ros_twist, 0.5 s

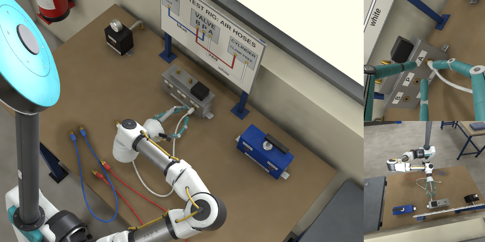R 702 -60 91, 92 -4 -39, -39 1 -92, 34, tips 0 -23 200, 20 12 199, -20 11 199. Base. Camera 82 -546 1556, 36 28 -89, 66 -75 3

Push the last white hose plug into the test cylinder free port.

twist: {linear: {x: -0.127, y: 0.069, z: 0.012}, angular: {x: -0.06, y: 0.23, z: 0.90}}
gripper: {position: 0.033}
thumb: {thumb_x: 0.000, thumb_y: 0.000, thumb_z: 0.000}
index: {index_x: 0.000, index_y: 0.000, index_z: 0.000}
middle: {middle_x: 0.000, middle_y: 0.000, middle_z: 0.000}
cmd_vel: {linear: {x: -0.001, y: 0.000}, angular: {z: 0.000}}
